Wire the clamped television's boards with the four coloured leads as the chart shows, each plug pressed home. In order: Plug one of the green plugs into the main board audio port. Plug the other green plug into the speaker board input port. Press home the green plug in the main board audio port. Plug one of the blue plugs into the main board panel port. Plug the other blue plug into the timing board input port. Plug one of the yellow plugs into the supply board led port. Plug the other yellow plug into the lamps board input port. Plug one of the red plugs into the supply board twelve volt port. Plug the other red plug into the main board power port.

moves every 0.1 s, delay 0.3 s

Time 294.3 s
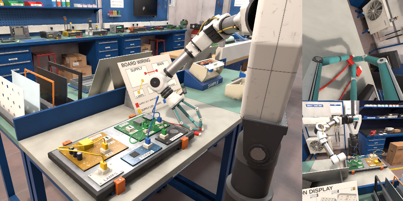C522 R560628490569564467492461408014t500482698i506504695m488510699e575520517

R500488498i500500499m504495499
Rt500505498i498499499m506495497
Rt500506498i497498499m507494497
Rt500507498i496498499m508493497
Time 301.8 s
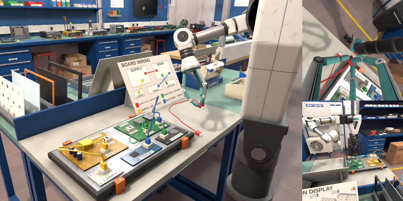C522 R557591478527588460451477416009t500484698i501500694m487509699e621505514

R507427488518485516500e521503488
R504429491516486516500
R502430495515487515500i485493493
R497433501513488514500
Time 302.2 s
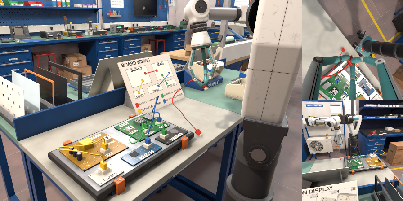C522 R558568475515598484469489406009t500484698i500500694m487508699e631504510

R492436506512488514500
R486442513511488514500i486493494m532465478
R480447519509489513500
R475453526508490512500t500522492i495498498m524471484
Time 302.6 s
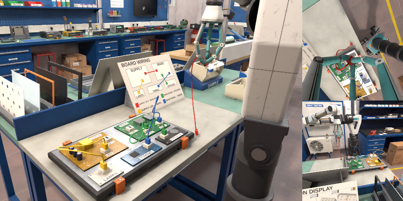C522 R557545475497600502484502401009t500484698i500500694m486508699e634504509

R468458531507491511500t500521493i497499499m522472486
R461464537507491510500t499523492m523472485
R456470540506492510500t499524491m524472484
R450477540506492509500t499525490i495497498m526471483
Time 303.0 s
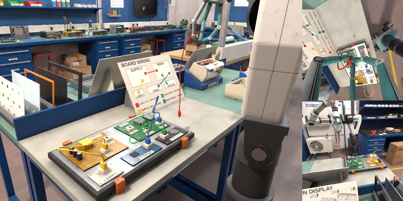C522 R548527484480597511496511401009t500484699i501501694m486508699e630500511

R446483537505492509500t499528489i492495497m529469481
R442490531505492509500t499531487i489493495m533467478
R439495524505493509500t499531487i487493494m534466476
R436499516505493509500t499530488m533466478e477492507
